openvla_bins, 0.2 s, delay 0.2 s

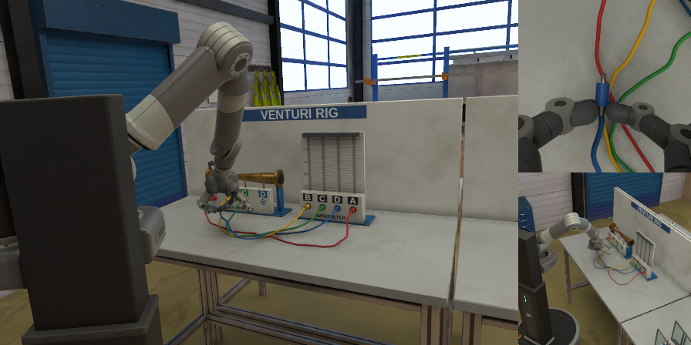R -144 134 1394, -14 79 60, 89 -16 42, 7, tips 0 -19 159, 30 103 171, 0 11 161, -30 108 170. Base. Camera 479, -6 -98 -20

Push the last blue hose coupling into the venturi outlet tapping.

146 126 141 130 157 135 0 128 129 127 128 127 129 128 127 127 128 124 130 128 128 128
